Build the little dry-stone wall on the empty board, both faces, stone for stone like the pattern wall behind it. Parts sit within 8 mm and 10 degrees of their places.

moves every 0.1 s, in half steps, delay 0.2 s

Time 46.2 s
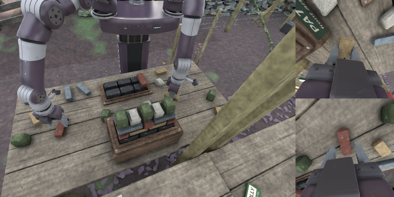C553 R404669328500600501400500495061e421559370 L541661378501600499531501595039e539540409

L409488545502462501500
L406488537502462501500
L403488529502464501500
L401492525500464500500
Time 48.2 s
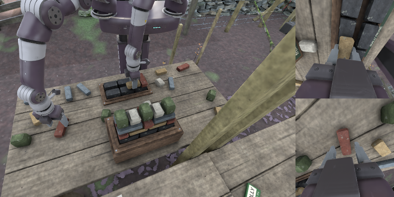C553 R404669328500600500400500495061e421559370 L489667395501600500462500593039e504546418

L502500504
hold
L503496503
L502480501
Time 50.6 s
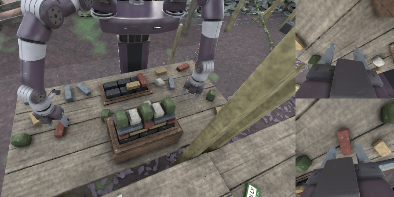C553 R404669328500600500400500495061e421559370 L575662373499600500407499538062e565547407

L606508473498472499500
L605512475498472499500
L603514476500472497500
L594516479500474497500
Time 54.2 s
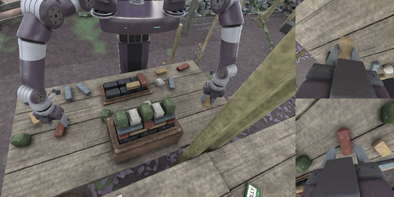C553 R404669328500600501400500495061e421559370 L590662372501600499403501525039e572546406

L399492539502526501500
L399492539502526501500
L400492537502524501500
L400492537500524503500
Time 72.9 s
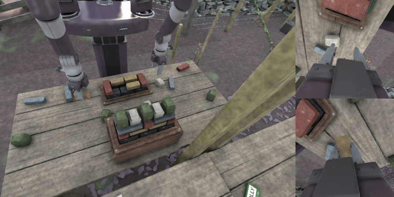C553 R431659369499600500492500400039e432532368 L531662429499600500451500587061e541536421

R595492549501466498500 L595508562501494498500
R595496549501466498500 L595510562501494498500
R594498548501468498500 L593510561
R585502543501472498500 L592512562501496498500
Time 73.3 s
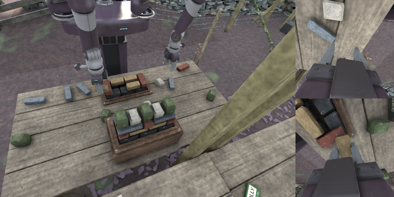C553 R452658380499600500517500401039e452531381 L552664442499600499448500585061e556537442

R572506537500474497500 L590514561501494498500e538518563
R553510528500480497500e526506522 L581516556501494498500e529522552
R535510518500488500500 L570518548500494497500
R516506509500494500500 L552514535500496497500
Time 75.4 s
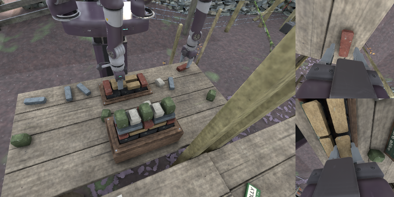C553 R470662388500600500537500407039e465537392 L579672461500600500443500582061e564548460

R497520500 L497522500
R497514500 L497514500
R497506500 L496506502
R499500502
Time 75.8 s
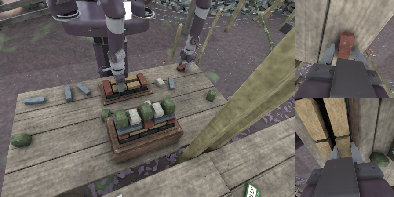C553 R470668388500600500537500407039e467542391 L579678461500600500442500582061e565553460

hold
R499500502500500500510 L500498500500500500468
R499500502500500500506
hold
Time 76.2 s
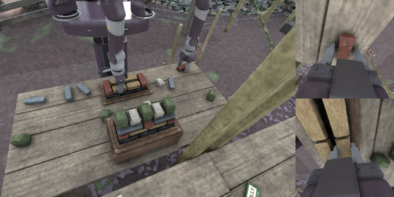C553 R470669388500600500537500407039e467542391 L579679461500600500442500582061e565554460

hold
R497496500 L497494500
R497480500 L496480499500502500500
R494462500 L494462498500506500500
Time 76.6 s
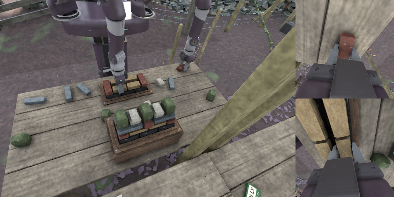C553 R470669388500600500537500407045e467542391 L579679461500600500442500582039e565553460

R482452500500510500500 L482448490500516500500
R466454499500520500510 L469442478500524500500
R447468496500528500500 L454448465500530500500
R436484494500534500500 L441460456500534500500
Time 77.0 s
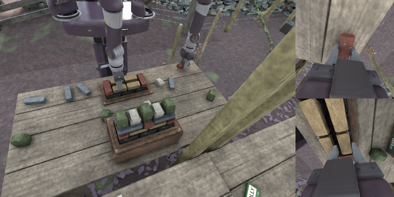C553 R466659388500600500530500405055e463533391 L576669458500600500452500588039e563543458

R432492493500538500500 L433470449500536500500
R430496494500538500500 L429478448500538500500
R432498493500538500500 L429484448502538501500
R430500494500536500500 L427486449502536501500
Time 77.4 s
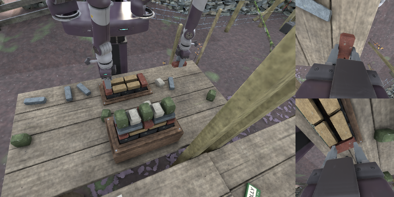C553 R452657387500600500504500400055e455530385 L563663447501600500477500597039e555536448

R432500496500536500500 L429488448499536502500
R430502494499538502500 L429488448497536500500
R430502494500538503500 L426488451499536502500
R430502494500536500500 L425490452499536502500
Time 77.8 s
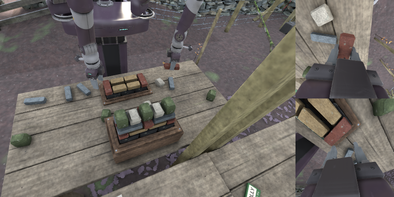C553 R437658385500600500475500403055e444532376 L547660435501600501504499600039e548534434

R430502494500536500500 L425490452499536502500
R430502494499538502500 L422488455499536502500
R432504496499538502500 L424488457499536502500
R430506497499536502500 L424488459499536502500
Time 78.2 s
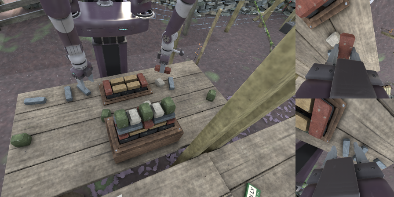C553 R423658384501600500449500414055e428533368 L531658424501600501531499595039e535532420

R432510496499536502500 L422488461499536502500
R433512494502538501500 L421488462499536502500
R433518494502538501500 L420488464499536502500
R437524495499536502500 L420488464499536502500
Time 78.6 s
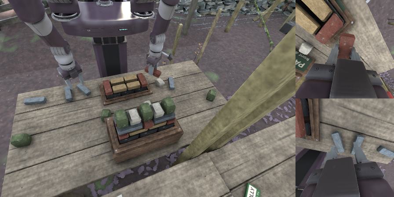C553 R408660383500600500427501432055e409536364 L514656415501600500556499583039e516530409

R449528498499534502500 L420490464499538502500
R462530498500528500500 L421492465500538503500
R476526497499522502500 L423494464500536503500
R487518499499514502500 L424498465499534502500
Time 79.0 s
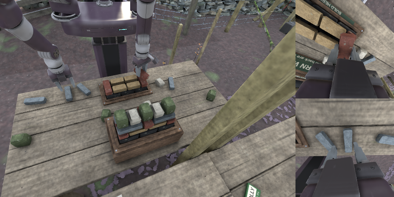C553 R396667382501600500412501452055e393542363 L496654407501600500577499564039e495528405

R496510502 L430502468499532502500
R500502500500502500500 L439506473500528503500
L456506480500522500500
L472506486500514500500
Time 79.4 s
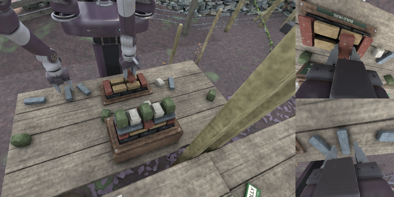C553 R394670382500600500409500458055e391545363 L480655400500600500590500544039e481528405

R502498504 L486504495500508500500
hold
hold
hold
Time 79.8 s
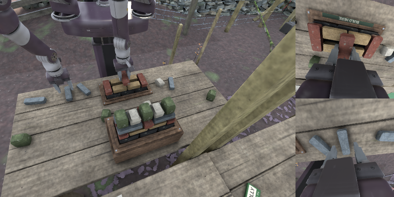C553 R394670382500600500409500458055e391545363 L476656398500600500593500538039e478530405

hold
R502498501 Le491496462
R504498501 L505498504
Le493498462
L503498503
hold
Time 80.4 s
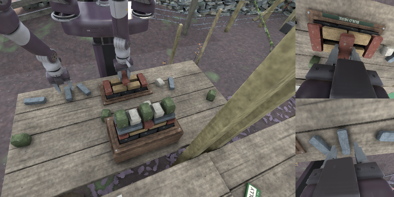C553 R395670382500600500409500458055e391545363 L476656398500600500593500538039e478530404

hold
R502516504 L502508504
R502534504 L502516507499500502500
R500536503 L502518504
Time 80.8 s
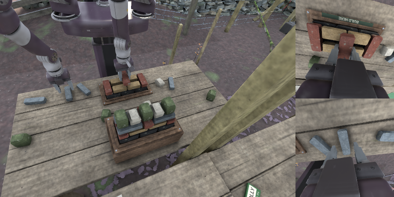C553 R395670382500600500409500458055e391547363 L477656398500600500593500538039e478531403

R502530501 L502516501
R502524504 L500514503
R502516504 L500510503
R500506503 L503506503
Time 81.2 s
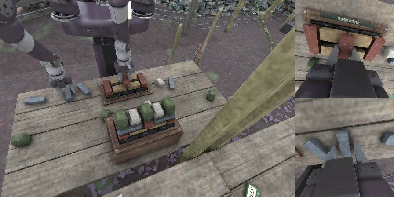C553 R395678382500600500409501458055e391555362 L477661399500600500593500538039e477535401

hold
hold
R503498503499500502468 L500500503500500500510
L500500503500500500505
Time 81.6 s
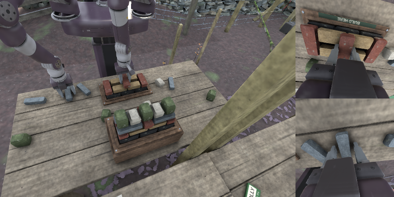C553 R395679382500600500409500458055e391556362 L477662399500600500593500538039e477536401

hold
L502498501
hold
hold
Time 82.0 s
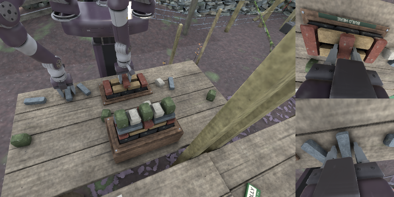C553 R395679382500600500409500458055e392556361 L477663399500600500593500538044e477536401

hold
hold
L500496503
L500480503
L503462503500498500500
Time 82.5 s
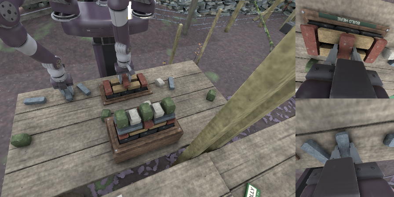C553 R395679382500600500409500458033e392556361 L477662399500600500593500538044e477536401

L510458504500490500500
R502496501 L519464506500480500500
R502486501 L527476508500472500500
R502474501 L535488509500466500503
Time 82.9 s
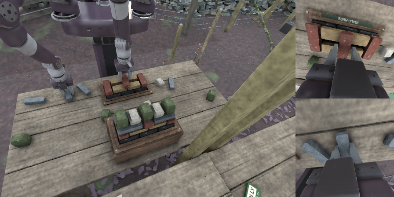C553 R395679382500600500409500458033e392556361 L478655399500600500590500543044e480528404

R503462503500494500500 L536496510500464500500
R509452505502486501500 L536500510500462500500
R517446505502480501500 L538502512501462498500
R524446506500478500500 L536504510501464498500
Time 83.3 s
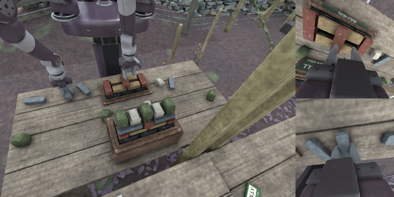C553 R395673382500600500411500455033e393548362 L485653401499600500577501564044e487526403

R530452508500478500500 L536504510498464499500
R539458510500478500500 L536504510498464499500
R546464511500478500500 L536504510500464500500
R552470511501478498500 L535506509500462500500
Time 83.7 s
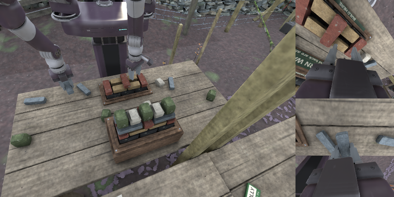C553 R401663383499600500419499441033e403538364 L493654403500600500556500583047e494527403

R555476511500478497500 L535506509498462499500
R553480512498478499500 L533506511498464499500
R555486514500478500500e538490512 L535506512501464498500e538510491
R556490512501478498500e573490519 L536508510501464498500e519506490
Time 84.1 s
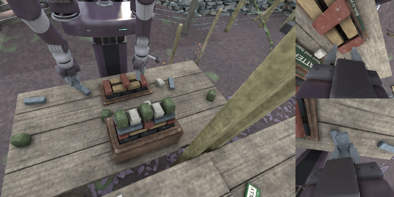C553 R412657385499600500430499429033e418532367 L501655404500600500530500595047e502529402

R559492512500478500500e545494513 L535508509500464500500e538510499
R559494512500476500500 L535506509499462502500
R559494512499476502500 L533506511500462500500
R559492512500478500500 L533506511500464497500
